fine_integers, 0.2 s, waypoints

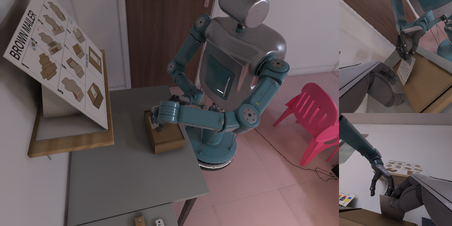R 506 77 119, 86 38 -34, 45 -25 86, 0, tips 15 40 124, 20 51 125, 4 53 125. L 600 124 132, 9 -2 -100, 23 97 0, 36, tips 15 -22 124, 21 -72 125, 4 -73 125. Base. Camera 892 597 822, -41 -54 -73, -85 52 9
50594,7689,11899,16267,16060,14900,0,1521,3988,12374,2027,5056,12501,436,5254,12520,59989,12398,13197,3579,30234,-186,3569,1548,-2189,12412,2099,-7212,12513,405,-7304,12506,0,0,0

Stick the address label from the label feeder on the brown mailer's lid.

50063,7817,10711,16277,16070,14894,0,1642,4732,12143,1991,4432,12258,472,5047,12416,58560,8211,11716,3617,30627,-191,3130,1543,-2555,12364,2099,-6938,12464,405,-7084,12456,0,-5,0
